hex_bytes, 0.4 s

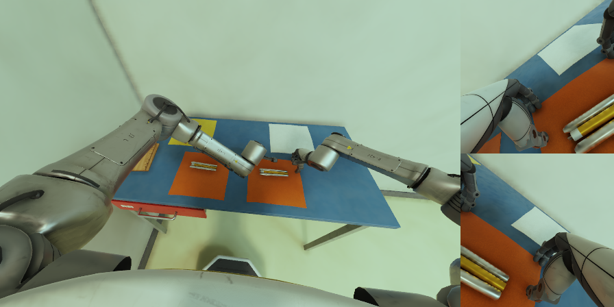R 334 646 457, 0 100 2, 12 -2 99, 48, tips 13 18 134, 25 83 135, 6 83 135, -11 83 132. L 118 647 484, 0 100 1, -11 2 -99, 48, tips 13 -18 134, 25 -82 136, 7 -82 135, -12 -82 132. Base. Head 6 50. Camera 795, 0 77 64, 100 0 0

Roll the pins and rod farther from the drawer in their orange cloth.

800800800800800800A328037F98098067DF8038007E17FF8008038018017FB804800800800CEF8147477D97F18737E47FF84F7F680083A800800800800800800
